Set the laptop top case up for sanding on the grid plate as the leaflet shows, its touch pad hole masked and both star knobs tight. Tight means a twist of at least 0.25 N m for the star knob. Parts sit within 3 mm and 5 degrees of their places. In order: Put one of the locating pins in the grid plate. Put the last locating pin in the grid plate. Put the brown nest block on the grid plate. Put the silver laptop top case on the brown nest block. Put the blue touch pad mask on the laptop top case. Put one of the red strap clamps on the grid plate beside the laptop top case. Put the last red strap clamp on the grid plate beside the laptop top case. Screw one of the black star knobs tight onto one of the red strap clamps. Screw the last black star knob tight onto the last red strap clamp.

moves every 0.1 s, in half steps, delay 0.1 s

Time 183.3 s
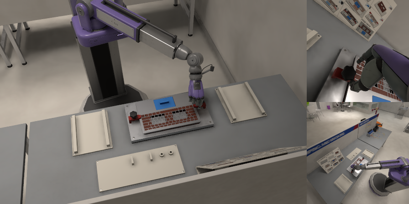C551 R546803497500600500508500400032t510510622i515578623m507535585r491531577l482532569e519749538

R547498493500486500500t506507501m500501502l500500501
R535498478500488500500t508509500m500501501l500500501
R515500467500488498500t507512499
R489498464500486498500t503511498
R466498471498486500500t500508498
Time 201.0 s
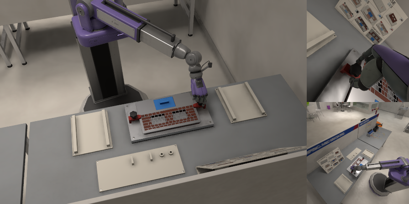C551 R549804502499600501536501407024t514517622i517577623m507535579r492529571l482530563e517749541

R497496497499434496500t501501500m499501506r500502506
R497496497500464498500i499500500m500501503r500501503l500502506
R498496500500488498500m500501502
hold
Rt500501500m500500501
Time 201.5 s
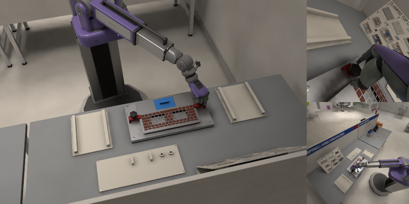C551 R549803502500600500570500428023t515518622i515576623m506536586r491531578l482532569e507749534

Rm500500501
Rl500500501
R496498499
R496500499
hold
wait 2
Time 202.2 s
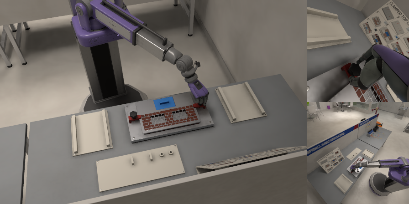C551 R548804501500600500569500428023t515519622i515576623m506536587r491531578l482532570e506750534

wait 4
Ri500497500
Rt500504500i500489499
Rt500507500i500488499
Rt500510500
Rt501508498i501491499r500500499
Rt503522492i504476494m500498496r500499496l501499497
Rt504535484i507462486l501499496
R498498500500506500500t505538482i508459483m500498496r500499496l502499496
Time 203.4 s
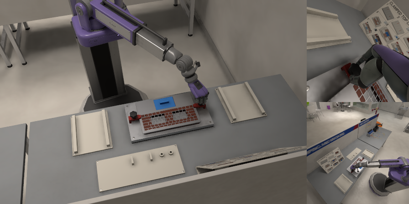C551 R548804501500600500569500428015t515523622i515569623m506536586r491531578l482532570e507750534

R498496501500514500500t505539482i508458482m500498496r500499496l502499496
R498496501500528500500i508459483m500498496r500499496l501499496
R498498501500542500500m500499496r500499496l501499496
R498498501500550500500m500499496r500499496l501499496
R496498499500552500500t511536484i507461485m500499496r500499496
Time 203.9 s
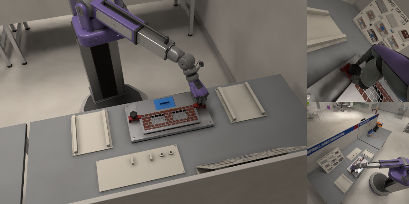C551 R549804501500600500554500416011t510524622i516567623m506533580r492530572l484530563e510750537

R496498499500554500500t513534486i505464487m500499496r500499496l500500498
R494498500500554502500t515532487i504467488m500499496r500499496
R494498500501546502500t519529489i503471490m501499496r500499496l500501499
R498498501500484500500t521526491i501474492m501500496r500500496l500501499
Rt523527491l500501499
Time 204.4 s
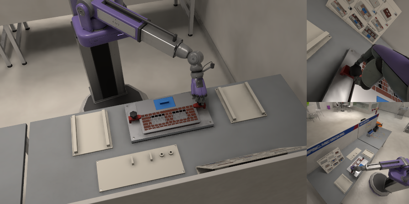C551 R549804501501600500513500401009t503525621i519565623m507532574r492528568l483530559e520750542

Rt523528490i501475492m500501498l500501499
hold
Rm500500499r500500497
Rt513518496i501484497r500500499
Rt502503500i501497500r500500501
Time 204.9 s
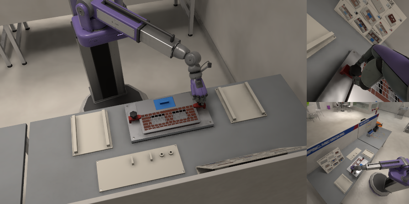C551 R549804501501600500528499404011t507523621i516566623m507532570r492528565l483531556e516750541

R498496501t500499500i501500500m500500501r500500501
Ri501501500
Rt501500500i500501500
R498498501t501500500i500501500
Rt501496499i500504500
Rt505495500i499508500m500501507r500500503l500500506
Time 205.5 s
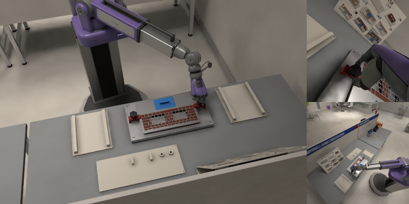C551 R549803501501600500527500404015t506521622i517569623m507532571r492528566l483531557e516750541

Rt507493500i499511499m499502509l500500509
Rt506493501i498511500m499502509r499502507l499500506
Rt504493501i499510500m499503508r499502506l499501507
Ri499506500m500502507
Rm500501503r500501503l500501504
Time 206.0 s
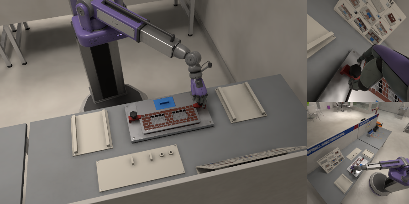C551 R549803501501600500527500404033t514511622i516584623m506535582r491530574l482531565e516750541

Rt501499500m500501503r500501503
Rr500501503l500501502
Rl500501502
R498496501l500500503
R498494501
R498488500l501500501
R498472500
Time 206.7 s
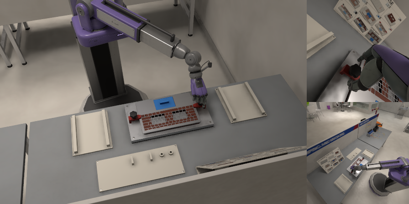C551 R549803501501600500527500404036t515510622i515585623m506536586r491531578l482532570e516749541

R495454505
R489436518
R486428531
R482432545
R479440548
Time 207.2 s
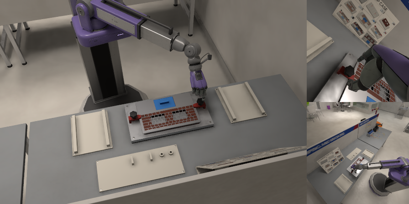C551 R548790505501600500527499404036t515510622i515585623m506536586r491531578l482532570e515739544

R480450545501502502500
R485462535
R489472526
R490480516
R494490507
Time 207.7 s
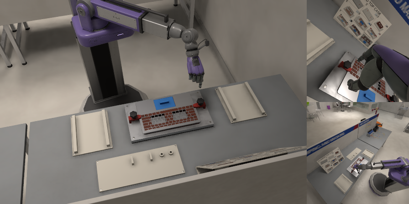C551 R544779515500600500526500403036t515510622i515585623m506536586r491531578l482532570e511729554

hold
hold
hold
hold
hold
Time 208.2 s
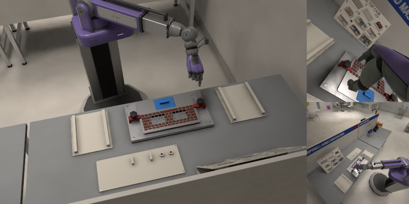C551 R543778516500600500526500403036t515510622i515585623m506536586r491531578l482532570e510728554

hold
hold
hold
hold
hold
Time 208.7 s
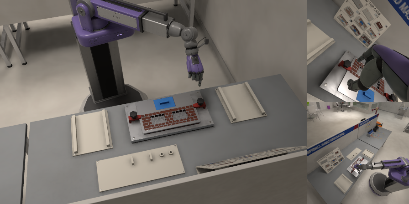C551 R543778516500600500526500403036t515510622i515585623m506536586r491531578l482532570e510728554

done
